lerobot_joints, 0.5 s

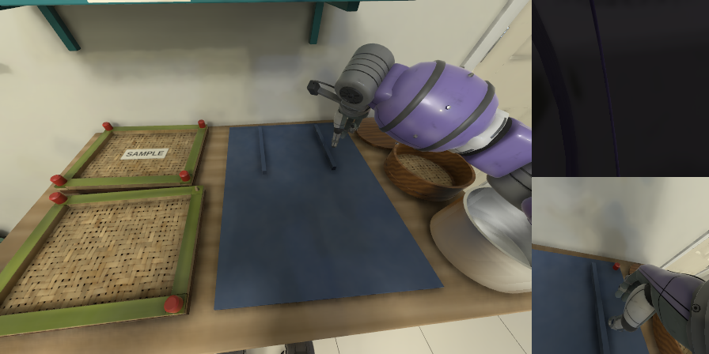R joints 102 47 -64 106 42 -102 83, 581 -247 74, -1 0 -100, 78 -62 -1, 37, tips 15 20 125, 23 72 125, 6 73 125, -10 40 66. L joints -20 45 89 101 127 -104 -64, 200 484 138, 23 -26 -94, -62 71 -34, 92, tips 15 7 125, 21 -100 126, 4 -100 125, -12 -101 122. Torso joints 332. Base. Head -5 50. Camera 189 -7 388, 64 -6 -77, -9 -100 0
{"right_j1.pos": 102.1, "right_j2.pos": 47.4, "right_j3.pos": -63.9, "right_j4.pos": 105.8, "right_j5.pos": 41.6, "right_j6.pos": -102.4, "right_j7.pos": 83.4, "right_grip.pos": 39, "right_thumb_x.pos": 15.4, "right_thumb_y.pos": 20.4, "right_thumb_z.pos": 124.9, "right_index_x.pos": 23.3, "right_index_y.pos": 72.3, "right_index_z.pos": 125.4, "right_middle_x.pos": 6.5, "right_middle_y.pos": 72.6, "right_middle_z.pos": 125.2, "right_ring_x.pos": -10.1, "right_ring_y.pos": 40.3, "right_ring_z.pos": 65.6, "left_j1.pos": -20.3, "left_j2.pos": 44.7, "left_j3.pos": 89.1, "left_j4.pos": 101.4, "left_j5.pos": 127.2, "left_j6.pos": -104.1, "left_j7.pos": -64.4, "left_grip.pos": 96, "left_thumb_x.pos": 14.9, "left_thumb_y.pos": 6.8, "left_thumb_z.pos": 124.6, "left_index_x.pos": 21.2, "left_index_y.pos": -99.9, "left_index_z.pos": 125.6, "left_middle_x.pos": 4.0, "left_middle_y.pos": -100.3, "left_middle_z.pos": 125.2, "left_ring_x.pos": -12.4, "left_ring_y.pos": -100.9, "left_ring_z.pos": 121.6, "t1.pos": 332.3, "forward.pos": 0.0, "left.pos": 0.0, "turn_left.pos": 0.0, "pan.pos": -4.9, "tilt.pos": 49.9}

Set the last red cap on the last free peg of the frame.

{"right_j1.pos": 109.9, "right_j2.pos": 33.7, "right_j3.pos": -66.4, "right_j4.pos": 63.1, "right_j5.pos": 38.2, "right_j6.pos": -86.7, "right_j7.pos": 69.9, "right_grip.pos": 38, "right_thumb_x.pos": 15.3, "right_thumb_y.pos": 20.4, "right_thumb_z.pos": 124.9, "right_index_x.pos": 23.3, "right_index_y.pos": 72.4, "right_index_z.pos": 125.3, "right_middle_x.pos": 6.4, "right_middle_y.pos": 72.7, "right_middle_z.pos": 125.2, "right_ring_x.pos": -10.1, "right_ring_y.pos": 40.2, "right_ring_z.pos": 65.7, "left_j1.pos": -20.4, "left_j2.pos": 44.8, "left_j3.pos": 89.5, "left_j4.pos": 101.4, "left_j5.pos": 127.4, "left_j6.pos": -104.2, "left_j7.pos": -64.2, "left_grip.pos": 96, "left_thumb_x.pos": 14.8, "left_thumb_y.pos": 6.9, "left_thumb_z.pos": 124.6, "left_index_x.pos": 21.5, "left_index_y.pos": -99.8, "left_index_z.pos": 125.6, "left_middle_x.pos": 4.0, "left_middle_y.pos": -101.2, "left_middle_z.pos": 125.3, "left_ring_x.pos": -12.5, "left_ring_y.pos": -100.7, "left_ring_z.pos": 121.6, "t1.pos": 329.6, "forward.pos": 0.1, "left.pos": 0.1, "turn_left.pos": 0.0, "pan.pos": -4.8, "tilt.pos": 49.9}
